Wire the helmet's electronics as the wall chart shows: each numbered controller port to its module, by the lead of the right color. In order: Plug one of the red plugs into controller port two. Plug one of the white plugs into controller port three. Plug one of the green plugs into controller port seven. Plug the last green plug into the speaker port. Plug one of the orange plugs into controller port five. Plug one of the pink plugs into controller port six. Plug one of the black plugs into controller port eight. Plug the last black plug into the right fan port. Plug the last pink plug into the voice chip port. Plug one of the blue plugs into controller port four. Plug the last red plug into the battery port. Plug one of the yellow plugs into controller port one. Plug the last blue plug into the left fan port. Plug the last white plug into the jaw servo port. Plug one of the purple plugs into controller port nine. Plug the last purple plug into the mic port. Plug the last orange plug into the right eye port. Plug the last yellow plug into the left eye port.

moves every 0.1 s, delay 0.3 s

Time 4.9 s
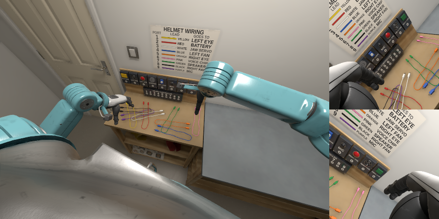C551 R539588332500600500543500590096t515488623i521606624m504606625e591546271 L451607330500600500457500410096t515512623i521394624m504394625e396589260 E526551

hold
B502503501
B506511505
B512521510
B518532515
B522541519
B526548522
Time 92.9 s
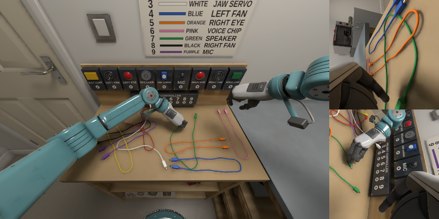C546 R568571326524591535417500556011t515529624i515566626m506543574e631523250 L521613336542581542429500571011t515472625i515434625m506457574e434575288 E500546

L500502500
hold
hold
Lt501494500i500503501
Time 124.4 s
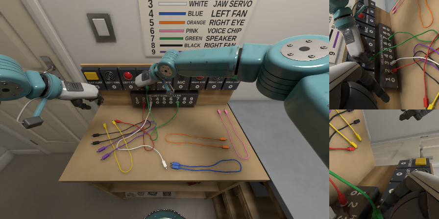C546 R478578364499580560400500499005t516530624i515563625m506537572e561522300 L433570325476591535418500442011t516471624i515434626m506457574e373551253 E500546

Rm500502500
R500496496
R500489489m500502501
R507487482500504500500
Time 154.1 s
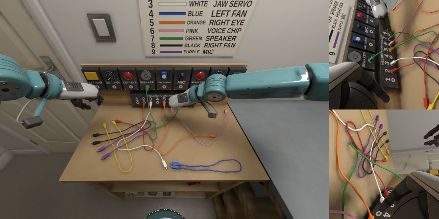C546 R513590344490581558402501481011t515528625i515566625m507543574e600525289 L433570325476591535418500442011t516471624i515434626m506457574e373551253 E500546

R536505480493468497500
R544509482493463496500
R549512484493460495500
R552514485494458494500e492505507
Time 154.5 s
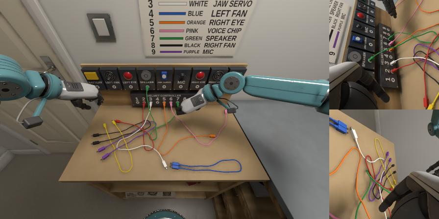C546 R524590333473585544416501445011t515528625i515566625m507543574e610538283 L433570325476591535418500442011t516471624i515434626m506457574e372551253 E500546

R551515485495457493500e487501511
R548516486496460492500e487501510
R543518487497464492500e488502509
R529520491498476494500e492504505
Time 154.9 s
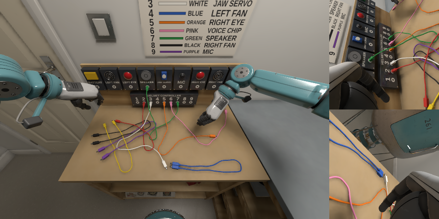C546 R545595325461591517462501407011t515528625i515566625m507543574e608541284 L433570325476591535418500442011t516471624i515434626m506457574e373551253 E500546

R513519496499489497500e494505504
R504512499e497504502
R501504500500499499500
hold
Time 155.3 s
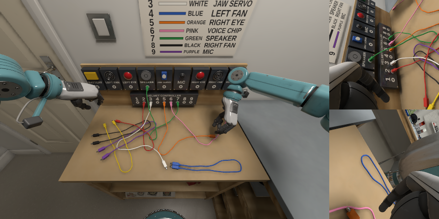C546 R558604321465594501497500400011t515528625i515566625m507543574e605543286 L433570325476591535418500442011t516471624i515434626m506457574e373551253 E500546

hold
R499507501500502500500
R499515502500504499500
R499518501500504499500
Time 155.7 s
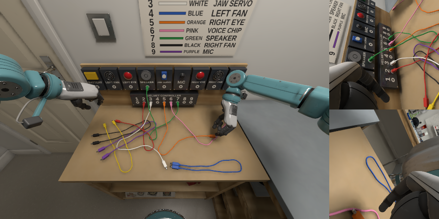C546 R558605321466594501498500400011t515528625i515566625m507543574e604543287 L433570325476591535418500442011t516471624i515434626m506457574e373551253 E500546

R500517500
R500515500
R500513500
R500509500
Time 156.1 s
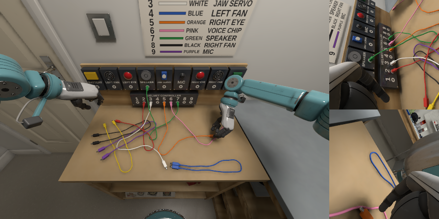C546 R558612322466594502494500400011t515528625i515566625m507543574e603546287 L433570325476591535418500442011t516471624i515434626m506457574e373551253 E500546

R500507500
hold
hold
Ri500500501
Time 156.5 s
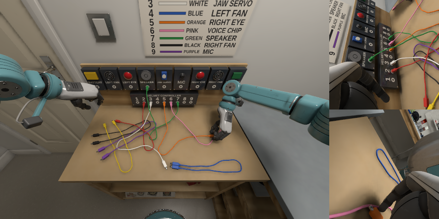C546 R558615322466594502494500400011t515528625i515566625m507543574e603548287 L433570325476591535418500442011t516471624i515434626m506457574e373551253 E500546

hold
Rt500504500i500499501
Rt500506500i500495500
Rt500506500i500494500
Rt500505500i501493500
Rt500505500i500497499
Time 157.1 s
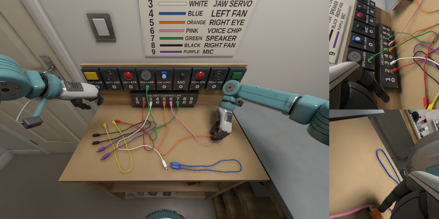C546 R558615322466594502494500400007t515531625i515565626m507543574e603548287 L433570325476591535418500442011t516471624i515434626m506457574e373551253 E500546

Rt500505500
Rt500505500
Rt500503499i500496499
Rt501511496i502485496m500500499
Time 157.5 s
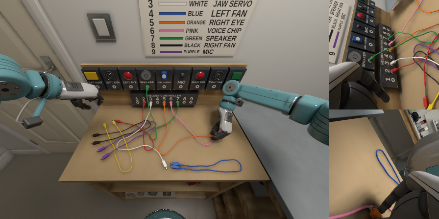C546 R558615321466594502494499400001t515537625i515564626m507543574e603548287 L433570325476591535418500442011t516471624i515434626m506457574e373551253 E500546

Rt503521491i505475491m500500497
Rt504527487i506468486
R501504501501500500500m500500497
Rm500500497
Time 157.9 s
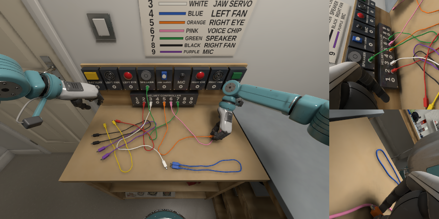C546 R557615321466594502494499400000t515542623i518563626m507543572e603549287 L433570325476591535418500442011t516471624i515434626m506457574e373551253 E500546

Rm500500497
Rm500500497
Rm499495500
hold
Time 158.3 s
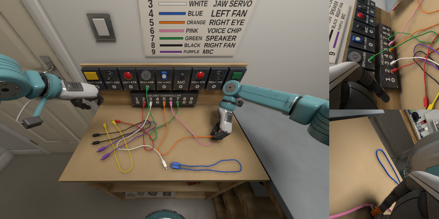C546 R558615321466594502494500400000t514542623i515563626m507543569e603549287 L433570325476591535418500442011t516471624i515434626m506457574e373551253 E500546

hold
Rm500497503
hold
Rm500498503
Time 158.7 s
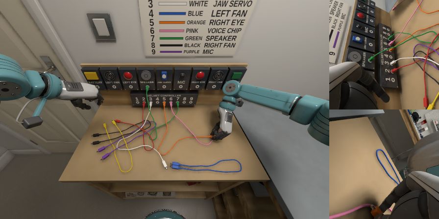C546 R558615321466594502494500400000t514542623i515563626m506538570e603549287 L433570325476591535418500442011t516471624i515434626m506457574e373551253 E500546

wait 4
R500497500
R500491496
R502487486500496500500e512489493
R505486475500492500500
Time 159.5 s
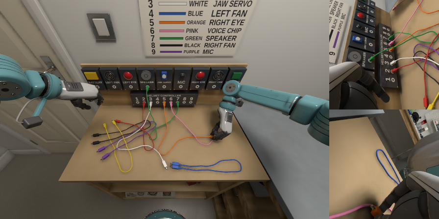C546 R558614321466594502494500400000t514542623i516562626m506536572e603548287 L433570325476591535418500442011t516471624i515434626m506457574e373551253 E500546

R507492468500489500500
R508500465500488500500
R508506467500488500500
R506509472499490500500
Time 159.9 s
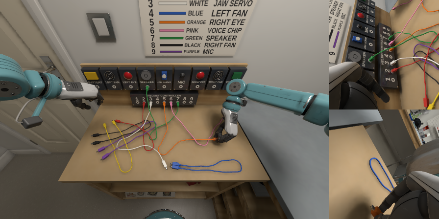C546 R559610312466594499504501400000t514542623i516562626m506536572e610545282 L433570325476591535418500442011t516471624i515434626m506457574e373551253 E500546

R504511483499494500500
R502511494
R500507499499499500500
hold
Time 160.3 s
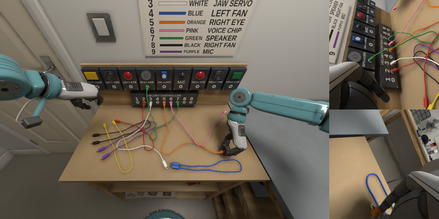C546 R562613300467594495518501402000t514542624i516562626m506536572e615546278 L433570325476591535418500442011t516471624i515434626m506457574e373551253 E500546

hold
hold
Rt502513495i502484495
Rt499500500i500499500
R500499500t500499500i500501500
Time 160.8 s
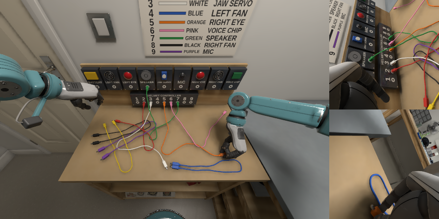C546 R562615300467594493519500402000t514542624i516562626m506536572e614547278 L433570325476591535418500442011t516471624i515434626m506457574e373551253 E500546

Rt500499500i500501500
Rt500499499i500501499
Rt500498499i500502499
Rt500489500i500505499m500502500
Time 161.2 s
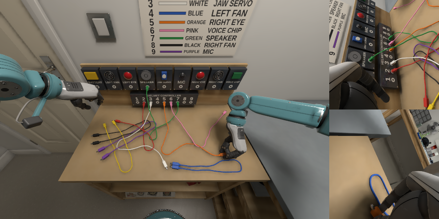C546 R562615300467594493519500402000t514539624i515564626m506536572e614547278 L433570325476591535418500442011t516471624i515434626m506457574e373551253 E500546

Rt501487501i500505500m500504501
Rt501492501i500502500
Ri500498500m500502500
Ri500496500m500502500
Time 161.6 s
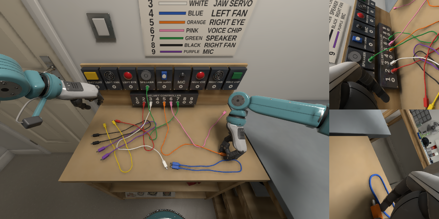C546 R562615300467594493519500402010t515529624i515569625m506539573e614547278 L433570325476591535418500442011t516471624i515434626m506457574e373551253 E500546

hold
Rm500502500
hold
Rm500502501
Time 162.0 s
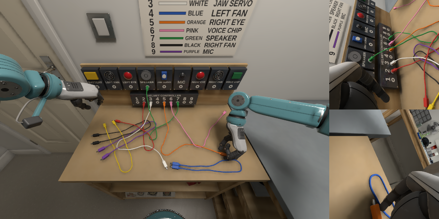C546 R562615300467594493519500402011t515528624i516566626m506541573e614547278 L433570325476591535418500442011t516471624i515434626m506457574e373551253 E500546

hold
R500497500
R500492500m500501501e502493499
R500485500e503491498
R500478500e504490497
R500478500e504491497
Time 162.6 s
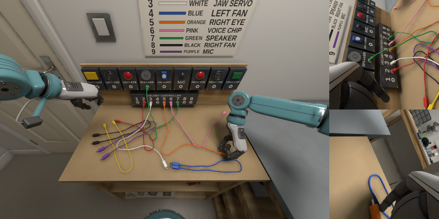C546 R562613300467594494519500402011t515528624i516566625m506543574e614546278 L433570325476591535418500442011t516471624i515434626m506457574e373551253 E500546

R500484500500500500500e503492498
R500491500
R500496500
hold
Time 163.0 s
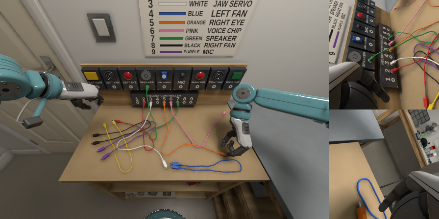C546 R562605300467594494519500402012t515528624i516566625m506543574e616542277 L433570325476591535418500442011t516471624i515434626m506457574e373551253 E500546

hold
R501497503500507501500 L498508497501492501500
R502492505500516501500 L496518493502483502500
R503487509500527501500 L493531488503472504500
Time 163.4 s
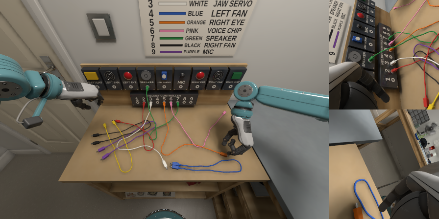C546 R562604300467594494519500402012t515528624i516566625m506543574e616541277 L433570325476591535418500442011t516471624i515434626m506457574e373551253 E500546

R503483512500536501500 L489540486504463505500
R504480514500541501500e520491473 L488544485504457506500
R504480513501540502500e519490472 L488543485503458507500
R502485510501530502500 L492532489502468506500
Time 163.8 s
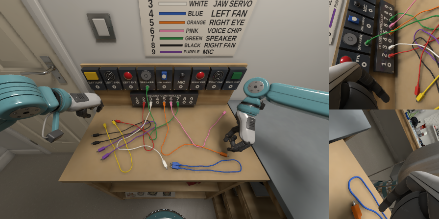C546 R563598305466594509474500403012t515528624i516566625m506543574e621540271 L429585319457587523453500412011t516471624i515434626m506457574e374557253 E500546

R501490506500520501500 L495520493501480504500
R501492505500515501500 L496514495500486503500e510508509
R501493505501514501500 L496514495499487502500e506499510
R501493505501514500500 L499513497500488502500e502482518
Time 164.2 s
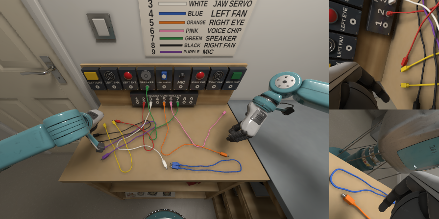C546 R564592309471593522440500420012t515528624i516566625m506543574e627537261 L425596315446584506490501400011t516471624i515434626m506457574e383569259 E500546

R500492506501517500500 L498513497500488502500e500464525
R501487509501527501500 L494513496500487502500e501458526
R502482513501536501500 L494512495499488502500e504466522
R501479515501541501500 L497507497499493501500e504482513
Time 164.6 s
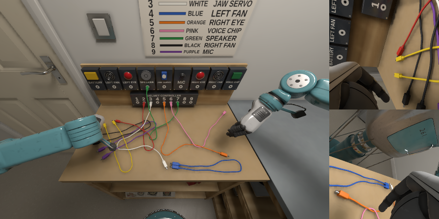C546 R565589311476593529423501436012t515528624i516566625m506543574e630536257 L424602312443582495509501400011t516471624i515434626m506457574e384562267 E500546

R501479516502542500500 L499502499e502494504
R501479515502542500500
R501480515502542500500
R500481515501540500500
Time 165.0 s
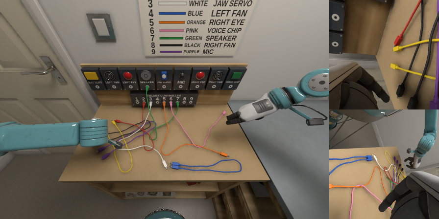C546 R566580318496592539401501488012t515528624i516566625m506543574e633534248 L422605311442581489520500402011t516471624i515434626m506457574e385553273 E500546

R500483515502535501500
R500487512502525501500
R500492507501516500500
R501496503
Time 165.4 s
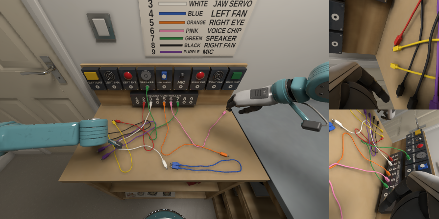C546 R567572324519591537410501544012t515528624i516566625m506543574e633532249 L422605311443581488520500402011t516471624i515434626m506457574e385553273 E500546

R500499501500502500500
hold
hold
L500512500500497499500
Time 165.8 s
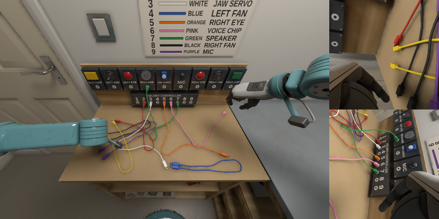C546 R568570326524591535417500556012t515528624i516566625m506543574e632531251 L422605311443581489520500402011t516471624i515434626m506457574e385553273 E500546

L500523500500495499500
L500524500501496499500
L501518500
L501512500
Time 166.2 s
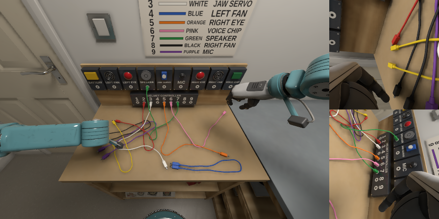C546 R567570326524591535417500556012t515528624i516566625m506543574e632531251 L422611311444581486524500403011t516471624i515434626m506457574e386556273 E500546

L500509500
hold
hold
Lt500501500
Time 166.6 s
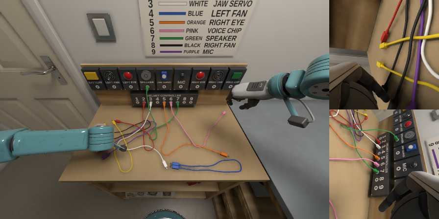C546 R567570326524591535417500556012t515528624i516566625m506543574e632531251 L423616311444582486525501403011t516471624i515434626m506457574e387559272 E500546

Li500501500
Lt500497500i500504500
Lt500495500i500506500
Li500507500
Lt500495500i501508499
Lt500496500i501508499
Lt500496500i501508499
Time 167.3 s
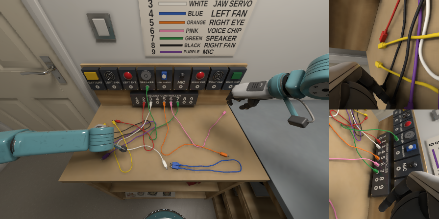C546 R567570326524591535417500556012t515528624i516566625m506543574e632531252 L423616311444582486525501403005t515468624i515438626m506457574e387559272 E500546

Lt501495499i501507498
Lt502485494i503517493m500500497
Lt503475489i505526488
Lt503473487i505527486m500500497
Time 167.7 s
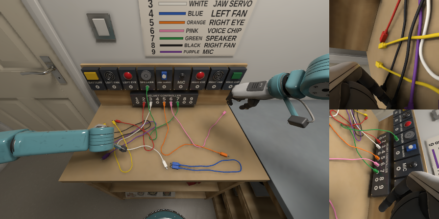C546 R567570326524591535417500556012t515528624i516566625m506543574e632531252 L423616311444582487525501403001t515465625i516442626m506457574e387559272 E500546

Lt503473488i505528486m500500497
Lm500500497
Li505528486m500500497
Lm500500497
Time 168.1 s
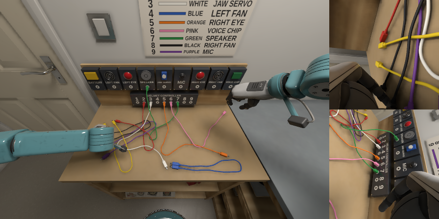C546 R567570326524591535417500556012t515528624i516566625m506543574e632531252 L422616311444582486525501403000t515463624i517443626m506456570e387559272 E500546

hold
Lt504473488m500500497
hold
Lm500500497
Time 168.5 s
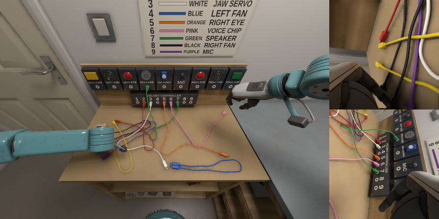C546 R567570326524591535417500556012t515528624i516566625m506543574e632531252 L423616311444582486525501403000t515463624i516443626m506456566e387559272 E500546

hold
hold
Lm500499499
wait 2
Lt505473488m499503503
hold
Lm499503503
Lm500503503
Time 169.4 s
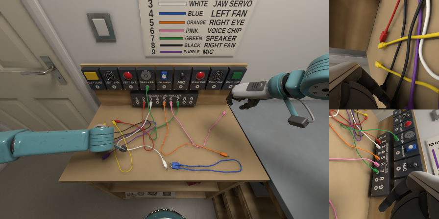C546 R567570326524591535417500556012t515528624i516566625m506543574e632531252 L423616311444582486525501403000t515463624i516443626m506456564e387559272 E500546

Lm500503503
Lm500503503
hold
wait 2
L500490499
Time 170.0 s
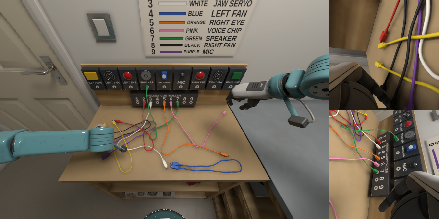C546 R567570326524591535417500556012t515528624i516566625m506543574e632531252 L423616311444582486525501403000t515464624i516443626m506462570e387559272 E500546

L501476500499501500500
L506457504499507502500e499471510
L513444506499513505500e503453518
L519438509500520508500e507447518
L523438510500524509500e509444514
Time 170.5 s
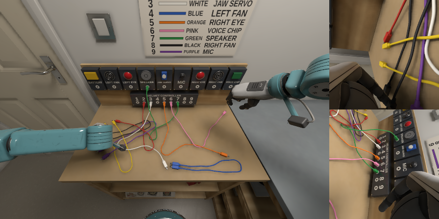C546 R567570326524591535417500556012t515528624i516566625m506543574e632531252 L424606311443581488520500402000t515464624i516443626m506462570e387553274 E500546

L524439511500527510500e507450507
L525440511501528510500e503457500
L524440511502529510500
L524440511504529510500
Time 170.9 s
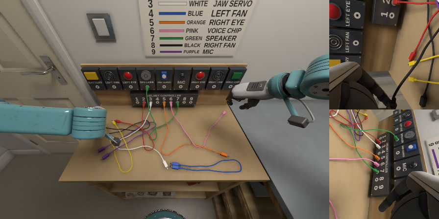C546 R567570326524591535417500556012t515528624i516566625m506543574e632531251 L431582316434575506492501400000t515464624i516443626m506462570e390531280 E500546

L523441511505529509500
L523441511506529508500
L522440511507529508500e490479480
L521440512508529507500e487483478
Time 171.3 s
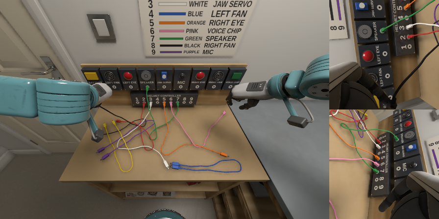C546 R567570326524591535417500556012t515528624i516566625m506543574e632531252 L441557322433563539450500413000t515464624i516443626m506462570e389517276 E500546

L521440512508529506500
L520440512509529505500
L520440512510528504500
L520439512510526503500
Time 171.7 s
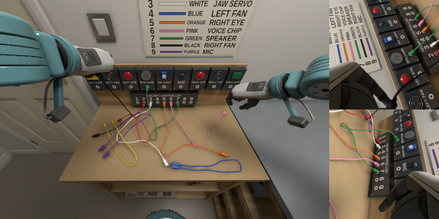C546 R567570326524591535417500556012t515528624i516566625m506543574e632531251 L452531328450550570419500442000t516464624i516443626m506462570e384510268 E500546

L522439509510523502500e504490499
L524440506511519501500e510484502
L525440503511514501500
L527441500511511500500
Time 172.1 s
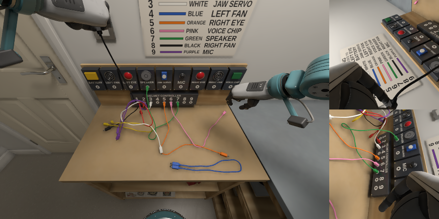C546 R567570326524591535417500556012t515528624i516566625m506543574e632531252 L462504333479537590403500478000t516464624i516443626m506462570e384507265 E500546

L529442496511506500500
L530442494511503500500
L531442492511501500500e532469502
L531443491511500500500e534469498
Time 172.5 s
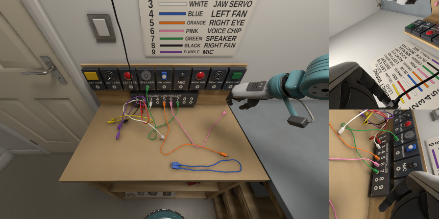C546 R567570326524591535417500556012t515528624i516566625m506543574e632531252 L474478334497522597400500497000t517464624i516443626m506462570e393498269 E500546

L533445491510501500500e537471498
L538452491509503500500
L546475491505507499500
L551502491501511499500
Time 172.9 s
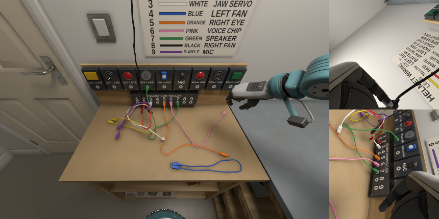C546 R567570326524591534417500556012t515528624i516566625m506543574e632531252 L487452331499507600400500499000t517464624i516443626m506462570e408484269 E500546

L546528495496514500500
R500500500 L538546497492515501500e505515518
L531555499491514502500e500519518
L526559499490512503500
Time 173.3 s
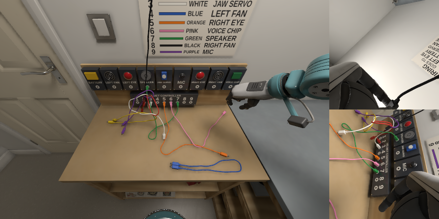C546 R567570326524591535417500556012t515528624i516566625m506543574e632531252 L508446327511503599401500511000t517464624i516443626m506462570e420482274 E500546

L518563502489509503500
L508564503489506504500
L493562505488502504500e484523510
L480560507488498504500e478520504
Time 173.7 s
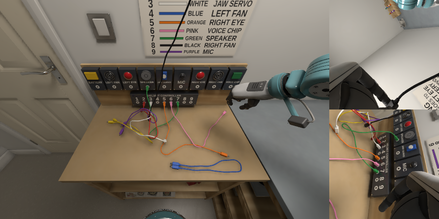C546 R567570326524591535417500556012t515528624i516566625m506543574e632531251 L522474327530519593405500531000t517464624i516443626m506462570e420491282 E500546

L470557509489493503500
L467550509490491503500
L478531505494494502500
hold
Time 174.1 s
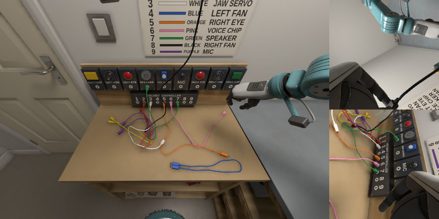C546 R568570326524591535417500556012t515528624i516566625m506543574e632531251 L517497329528534590405500530000t517464624i516443626m506462570e411501285 E500546

L500501500
L501500500499500501500
hold
hold
